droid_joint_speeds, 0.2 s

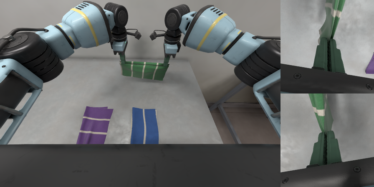R joints 115 19 -82 63 86 -96 -41, 626 -141 963, -1 0 -100, 100 -9 -1, 3. L joints 118 8 -88 49 90 -93 -55, 645 94 964, -1 1 -100, -100 10 1, 3. Torso joints 414. Base. Head 0 55. Camera 182 0 1309, 57 0 -82, 0 -100 0

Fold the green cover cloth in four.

[0.05, -0.01, 0.04, -0.02, 0.02, -0.07, -0.01, 0.96, 0.06, 0.00, 0.04, 0.01, 0.01, -0.07, 0.01, 1.00, 0.000, 0.000, 0.000, 0.00, 0.00, 0.00]
